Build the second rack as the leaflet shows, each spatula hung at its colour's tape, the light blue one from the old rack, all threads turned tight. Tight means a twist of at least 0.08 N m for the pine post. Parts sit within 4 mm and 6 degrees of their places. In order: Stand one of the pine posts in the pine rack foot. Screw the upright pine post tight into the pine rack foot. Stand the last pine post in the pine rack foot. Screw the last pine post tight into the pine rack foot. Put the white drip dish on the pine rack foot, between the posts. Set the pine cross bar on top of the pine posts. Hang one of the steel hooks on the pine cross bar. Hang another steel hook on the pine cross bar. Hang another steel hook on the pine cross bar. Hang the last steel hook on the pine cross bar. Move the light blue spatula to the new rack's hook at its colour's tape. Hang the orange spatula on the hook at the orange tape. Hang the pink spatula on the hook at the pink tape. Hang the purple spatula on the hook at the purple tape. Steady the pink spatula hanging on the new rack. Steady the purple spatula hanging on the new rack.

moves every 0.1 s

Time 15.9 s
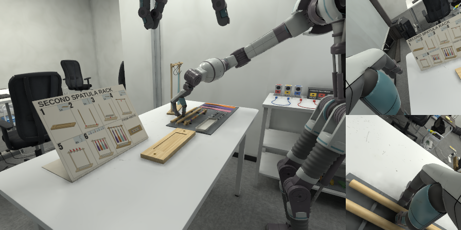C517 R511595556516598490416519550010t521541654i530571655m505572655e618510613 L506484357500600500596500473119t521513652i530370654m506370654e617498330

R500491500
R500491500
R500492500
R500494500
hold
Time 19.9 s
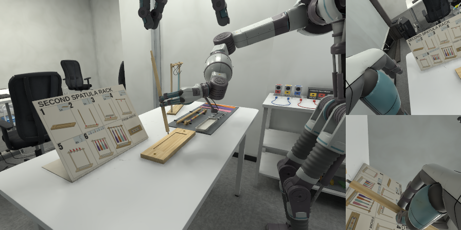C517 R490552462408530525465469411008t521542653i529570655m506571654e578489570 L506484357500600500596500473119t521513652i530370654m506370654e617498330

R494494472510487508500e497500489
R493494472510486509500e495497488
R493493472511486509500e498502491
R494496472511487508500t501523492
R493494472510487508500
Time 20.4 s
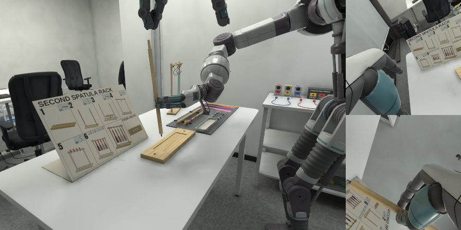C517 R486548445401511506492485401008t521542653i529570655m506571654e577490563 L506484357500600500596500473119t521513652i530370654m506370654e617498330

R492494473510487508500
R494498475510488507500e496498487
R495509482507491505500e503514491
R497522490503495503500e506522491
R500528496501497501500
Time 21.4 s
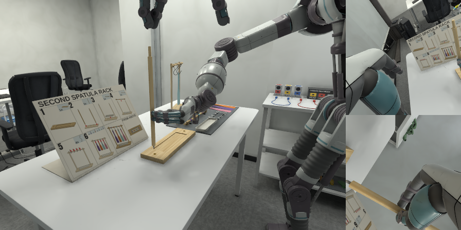C517 R483557433401500488512500401008t521542653i529570654m506571654e578497555 L506484357500600500596500473119t521513652i530370654m506370654e617498330

R501505501
R501510502
R502512502499500500500
R502511501
R501507500e501503496
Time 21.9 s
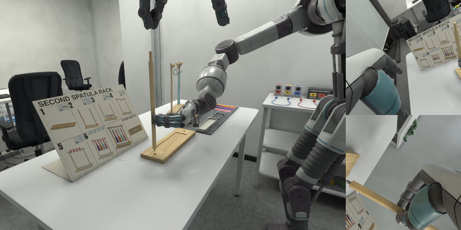C517 R484562434401500488512499401008t521542653i529570654m506571654e579501554 L506484357500600500596500473119t521513652i530370654m506370654e617498330

Re499498497
hold
hold
hold
R499499499e502504500
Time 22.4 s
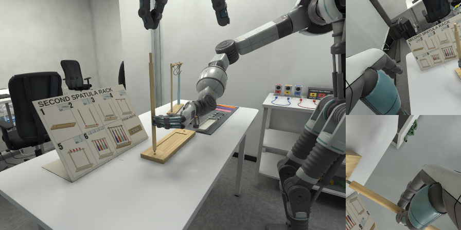C517 R484562434401500488512499401008t521542653i529570654m506571654e579501553 L506484357500600500596500473119t521513652i530370654m506370654e617498330

R499501498499500499500e504509500
R500503498e505511500
R500505499e505511500
R500505500e504509500
R500505501e502506499
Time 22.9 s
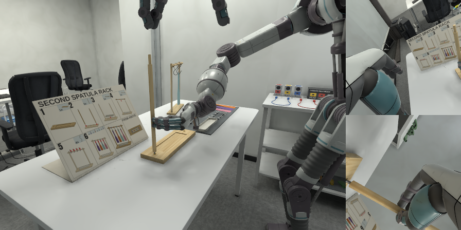C517 R483564433401501488512498401008t521542653i529570654m506571654e581505553 L506484357500600500596500473119t521513652i530370654m506370654e617498330

R500504501
R500504500
R500505500
R500505500
R500500500
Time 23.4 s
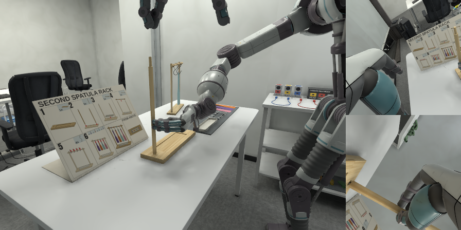C517 R484566433401501488512498401008t520542653i529570654m506571654e582507553 L506484357500600500596500473119t521513652i530370654m506370654e617498330

hold
hold
hold
hold
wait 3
Li502500500m501500500
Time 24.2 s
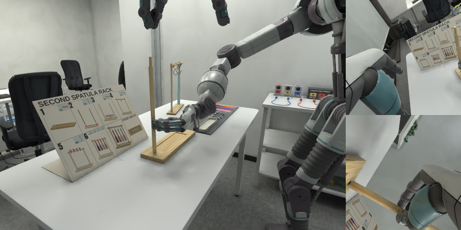C517 R483566433401501488512498401008t521542653i529570654m506571654e582507553 L506484357500600500596500473119t521514652i530370654m506370654e617498330

Li503500500m502500500
Li503500500m503500500
hold
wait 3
Rt501519494i500487495m500494497
Rt500507498i500495498m500498499
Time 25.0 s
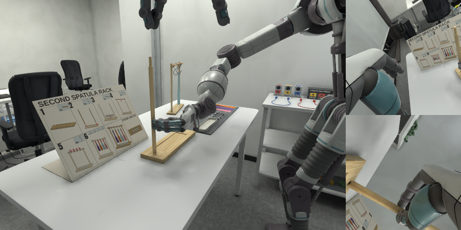C517 R483566433401501488512498401008t521542653i529570655m506571654e582507553 L506484357500600500596500473119t521514652i533371654m509370654e617498330

Rt500499500i500501500m500501500
hold
Rm500501500
Rt500499500i500501500
Rt500498500i500502500m500503500
Rt500494500i500508500m500507500
Rt500491500i500510500m500510500
Ri501509500m500508500
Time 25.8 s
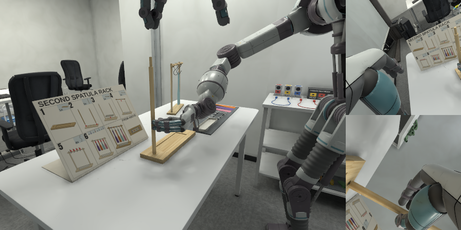C517 R483566433401501488512498401024t521535653i529579655m506580655e582507553 L506484357500600500596500473119t521514652i533371654m509370654e617498330

Rt501497500
hold
R501500500
R510500501
R521500503
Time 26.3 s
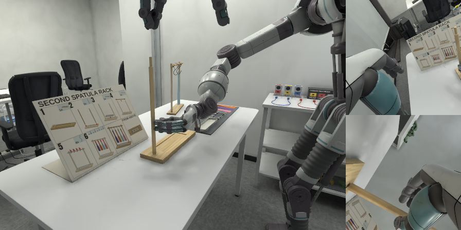C517 R486566433401501488512498401032t521532653i530584655m506584655e582507554 L506484357500600500596500473119t521514652i533371654m509370654e617498330

R529500504
R532499504e506503517
R529499504e504501514
R521499502e503501510
R511501501
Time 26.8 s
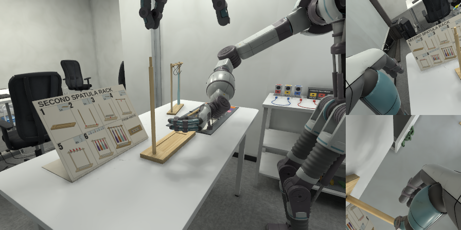C517 R500565435401501488512498401032t522532653i530584655m506584655e585509562 L506484357500600500596500473119t521514652i533371654m509370654e617498330

hold
hold
hold
R501501502497504498500m500501500 L496500513t500499500i500504501m500501500
R502502505493508495500t500496500i500504500m500504500 L491501528500499500500t500496501i500507501m500505500
R502503508490510493500t500493500i500507500m500507500 L487501540500498500500t500493501i500510500m500508500
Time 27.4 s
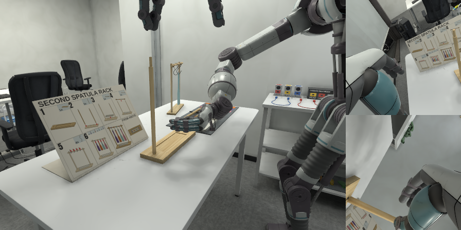C517 R501566436400504494506493400034t522531653i530585655m506585655e587512563 L504484362500600500596500473118t521512652i533375655m509372654e615497330

R500502510489512493500t500490500i500510500m500510500 L485501546500498500500t500490501i500510500m500510500
R501502510489513493500t500489500i500511500m500511500e511517497 L484501548500498500500t500489500i501510500m500510500
R502503509489513492500t500489500i500511500m500511500e510516496 L484501548501498501500t500490500i501510500m500511500e480483503
R501502508489512493500t500489500i500511500m500510500e510515496 L485501546501498501500t500490500i500510500m500511500e478488506
R501503508489511493500t500489500i500511500m500510500e510516496 L486502544501498501500t500490500i500510500m500511500e479482505
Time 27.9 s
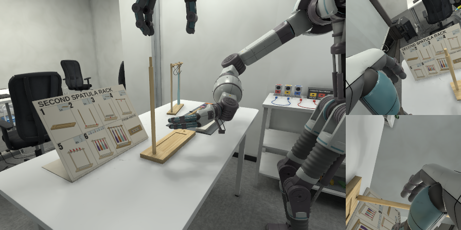C517 R502568442403519514482473405067t521515653i530602655m506602655e593521562 L496485388501600500597499477085t522496653i534392655m509389654e605486330

R500501509489512493500t500489500i500511500m500511500e510515496 L486501543501498501500t500489500i500510500m500511500e476487508
R501502509490512493500t500489500i500510500m500511500e510514494 L486501543501498501500t500489500i500511500m500511500
R501503509490512493500t500489500i500510500m500511500 L485501546501498500500t500489500i500511500m500510500
R500502509489512493500t500489500i500510500m500511500 L483500547500498500500t500490500i500511500m500510500
R500502510488513492500t500489499m500511499 L483501548500498501500t500491500i500505500m500511500
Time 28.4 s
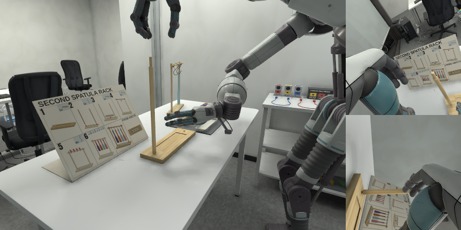C517 R502570448411536529457460419103t521497654i530620655m506620655e598528559 L488485412501600500598499481051t522479653i534410655m509406654e588488342

R500502510488513492500t500490499i500507500m500510500 L484502549500498501500t500491500i500505500m500505500
R500501510488513493500t500493499i500506499m500507500e508511492 L486504545t500497500m500505500
R501502510489513493500i500506499 L488509538500499500500t500497500
R500502510489512492500 L491515526500499500500t500499500m500501500
R500502510489512492500 L496520512t500493499i499504499m500503499
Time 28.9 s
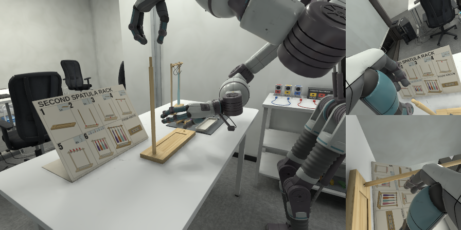C517 R503572454427557538434452442119t521487652i530629654m505630655e603535555 L480489434501600500599499484037t522472653i534414655m509414655e573494358

R500502511489513492500 L499517503t500498500i500501500m500501500
R500502511489513492500 L501509499t500497500i500502500m500502500
R499502511488513493500e506507491 Lt500501500i500498500m500499500
R499502512488513493500e505506491
R499503512489513492500e506507491
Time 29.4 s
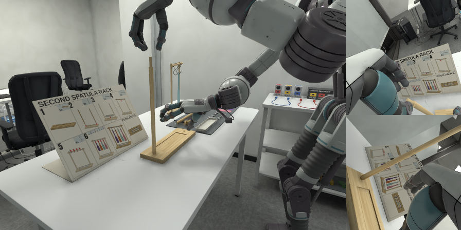C517 R503574460446575538416454472119t521487652i530628654m505630655e608540551 L480493434500600500599500484033t522469653i533415654m509415654e575496358

R499503512489513492500e506507491
R500503512489513492500e506506491
R500502512489513492500e505506492
R499502512489513492500
R499503512489513492500
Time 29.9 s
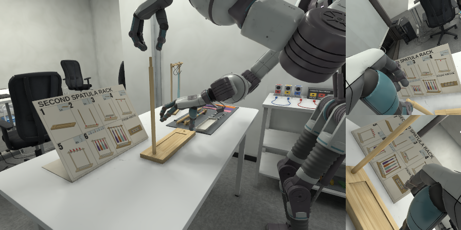C517 R504577467468589531406465502119t521487652i530628654m505630655e611543546 L480494434500600500599500484034t522469653i533415654m509414654e575497358

R499501513489513493500
R500503513488513492500e502501496
R500504513488512492500e494495504
R498502514489512492500e493494504
R499504514489513492500e499499499
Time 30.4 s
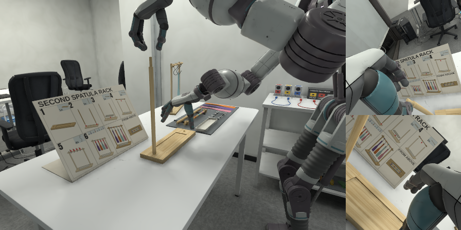C517 R505578473487598515406483531119t521487652i530628654m505630655e611543545 L480494434500600500599500484034t522469653i533415654m509414654e575497358

R500504513489513492500e501501498
R500508511490511493500e497497504
R500515509493508495500e497497506
R500520506496505497500e501500503
R500523503
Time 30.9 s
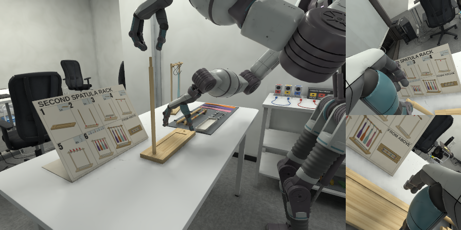C517 R505585478500600500413500548119t521487652i530628654m505630655e610543546 L480494434500600500599500484034t522469653i533415654m509414654e575497358

R500518501
R500509500500500500500
hold
hold
hold
hold
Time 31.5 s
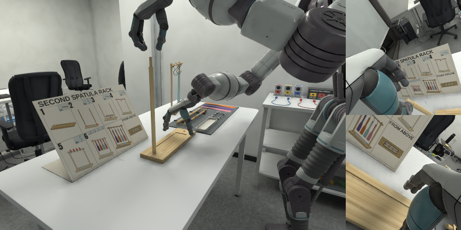C517 R505590478500600500413500549119t521487652i530628654m505630655e612544546 L480494434500600500599500484034t522469653i533415654m509414654e575497358

hold
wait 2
Le500497498
Le502487490
Le503477484
Le503473483
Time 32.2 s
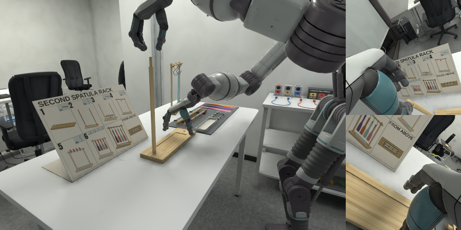C517 R505590478500600500413500549119t521487652i530628654m505630655e612544546 L480493434500600499599500484034t522469653i533415654m509414654e575491355

Le504474484
Le504474486
Le504475487
L500501500e503476488
Le503477490
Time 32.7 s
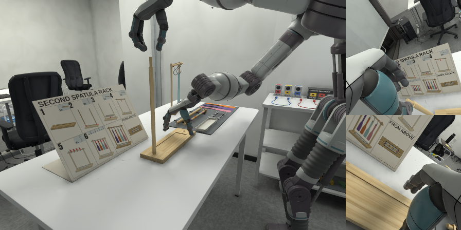C517 R505590478500600500413500549119t521487652i530628654m505630655e612544546 L480494434500600499599500484034t522469653i533415654m509414654e577478347

Le503478491
Le503478492
Le503480493
Le503480494
L500499500e502481495
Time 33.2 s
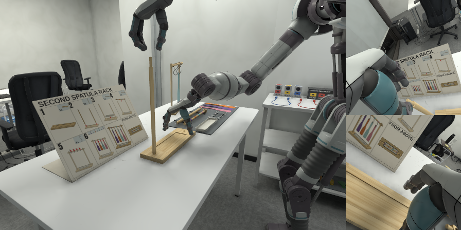C517 R505589478500600500413500549119t521487652i530628654m505630655e612544546 L480493434500600500599500484034t522469653i533415654m509414654e578466344

Le502482495
Le502483496
L500498500e502483497
Le502483497
Le502484497
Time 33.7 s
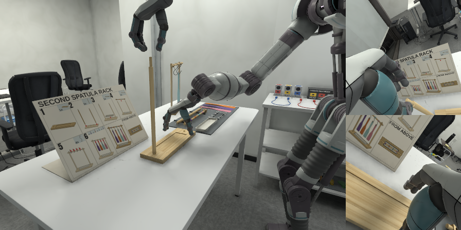C517 R505590478500600500413500549119t521487652i530628654m505630655e612544546 L480494434500600499599500484034t522469653i533415654m509414654e579457342

Le502484498
Le502484498
L500500500e501484499
L501502500500499499500e501485499
Le501484500
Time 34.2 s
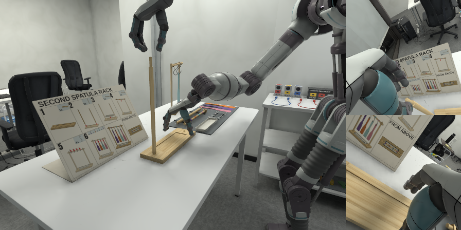C517 R505590478500600500413500549119t521487652i530628654m505630655e612544546 L480494434500600500599500485034t522469653i533415654m509414654e580448341

Le502485499
Le501486500
Le501485500
Le502484500
Le502485500
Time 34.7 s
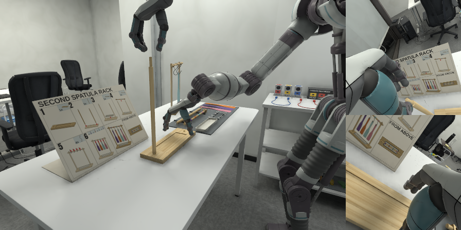C517 R505590478500600500413500549119t521487652i530628654m505630655e612544546 L480494434500600500599500485034t522469653i533415654m509414654e580440341

Le502482501
L500501501e501482502
Le502484501
Le501485502
Le502482502
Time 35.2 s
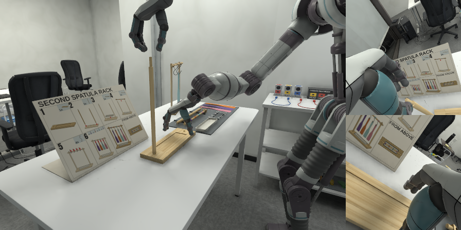C517 R505590478500600500413500549119t521487652i530628654m505630655e612544546 L480494434500600500599500484034t522469653i533415654m509414654e581431342

L500500500e502480503
Le502482503
hold
hold
hold
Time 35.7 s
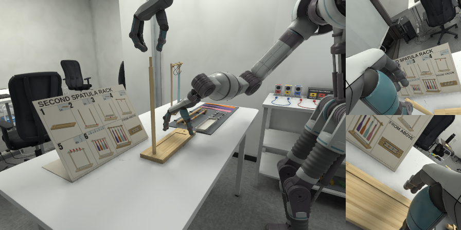C517 R505590478500600500413500549119t521487652i530628654m505630655e612544546 L480494434500600500599500485034t522469653i533415654m509414654e582424343

hold
hold
hold
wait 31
R500505500 L500508497e501510496
R500511501 L500516494501500500500e502517494
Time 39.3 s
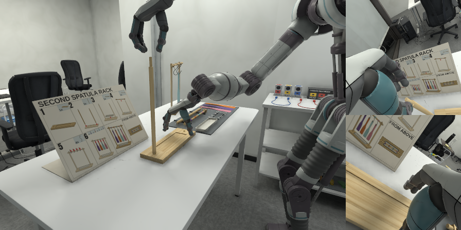C517 R505591479500600500413500549119t521487652i530628654m505630655e612544546 L480496434500600500599500484034t522469653i533415654m509414654e582426343

R501514501 L500523494
R499511500 L500521497
R501513500 L501525499e498512499
R501512500 L500525500e498516498
R500507500 L499522500500500501500
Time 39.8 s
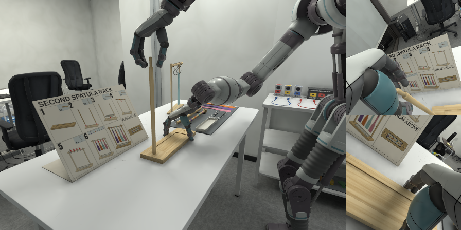C517 R505598479500600500413500549119t521487652i530628654m505630655e613546545 L480509433500600500599500484034t522469653i533415654m509414654e581434341

L500518500
R500500500 L501512500
hold
L500500500
hold
hold
